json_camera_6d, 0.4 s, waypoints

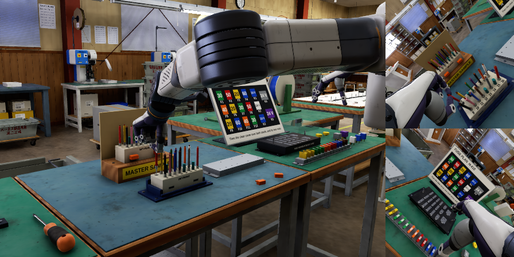R 543 -109 1386, -2 98 20, -80 -13 58, 96, tips 15 -12 123, 21 106 124, 4 106 125, -13 107 122, -28 104 102. L -103 66 945, -5 96 28, 47 27 -84, 0, tips 17 -37 106, 19 -53 108, 7 -44 63, -10 -42 56, -22 -41 51. Base. Camera 372, 2 -98 -20
{"right": {"position": [0.543, -0.109, 1.386], "rotation": [-0.595, 0.153, -0.789, -0.804, -0.134, 0.580], "gripper": 0.096, "thumb": [0.015, -0.012, 0.123], "index": [0.021, 0.106, 0.124], "middle": [0.004, 0.106, 0.125], "ring": [-0.013, 0.107, 0.122], "little": [-0.028, 0.104, 0.102]}, "left": {"position": [-0.103, 0.066, 0.945], "rotation": [0.881, -0.085, 0.466, 0.470, 0.267, -0.841], "gripper": 0.000, "thumb": [0.017, -0.037, 0.106], "index": [0.019, -0.053, 0.108], "middle": [0.007, -0.044, 0.063], "ring": [-0.010, -0.042, 0.056], "little": [-0.022, -0.041, 0.051]}, "base": [0.000, 0.000, 0.000]}

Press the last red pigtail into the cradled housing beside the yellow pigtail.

{"right": {"position": [0.544, -0.109, 1.387], "rotation": [-0.595, 0.153, -0.789, -0.804, -0.134, 0.580], "gripper": 0.096, "thumb": [0.015, -0.012, 0.123], "index": [0.021, 0.106, 0.124], "middle": [0.004, 0.106, 0.125], "ring": [-0.013, 0.107, 0.122], "little": [-0.028, 0.104, 0.102]}, "left": {"position": [-0.103, 0.075, 0.946], "rotation": [0.880, -0.085, 0.467, 0.471, 0.269, -0.840], "gripper": 0.000, "thumb": [0.019, -0.051, 0.097], "index": [0.022, -0.041, 0.100], "middle": [0.007, -0.045, 0.063], "ring": [-0.010, -0.042, 0.056], "little": [-0.021, -0.041, 0.051]}, "base": [0.000, 0.000, 0.000]}
